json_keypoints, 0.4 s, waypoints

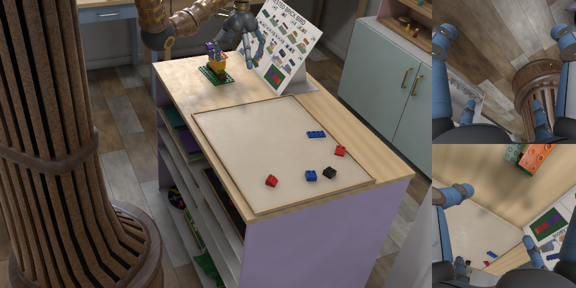R 640 -308 942, -10 -8 -99, 64 -77 0, 132, tips 0 -80 179, 146 0 157, 0 71 179, -146 0 158. L 429 493 640, 0 0 -100, 85 -53 0, 195, tips 0 110 179, 110 0 179, 0 -110 179, -110 0 179. Base. Camera -848 -930 1787, 71 33 -62, 46 -89 5
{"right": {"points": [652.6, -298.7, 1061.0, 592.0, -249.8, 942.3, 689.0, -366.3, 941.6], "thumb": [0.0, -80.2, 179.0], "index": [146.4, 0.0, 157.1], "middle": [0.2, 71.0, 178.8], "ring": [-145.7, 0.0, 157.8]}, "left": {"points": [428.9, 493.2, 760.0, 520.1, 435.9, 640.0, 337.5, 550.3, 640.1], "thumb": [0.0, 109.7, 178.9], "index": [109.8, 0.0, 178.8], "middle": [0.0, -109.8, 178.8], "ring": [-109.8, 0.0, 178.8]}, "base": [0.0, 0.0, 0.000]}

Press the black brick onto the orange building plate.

{"right": {"points": [588.0, -405.4, 1048.1, 549.9, -356.1, 929.0, 603.2, -464.8, 928.5], "thumb": [0.0, -66.1, 179.0], "index": [146.0, 0.0, 157.3], "middle": [0.2, 51.8, 178.9], "ring": [-145.6, 0.0, 157.8]}, "left": {"points": [429.0, 493.2, 759.8, 520.2, 436.1, 639.7, 337.7, 550.5, 639.9]}, "base": [0.1, -0.1, 0.001]}
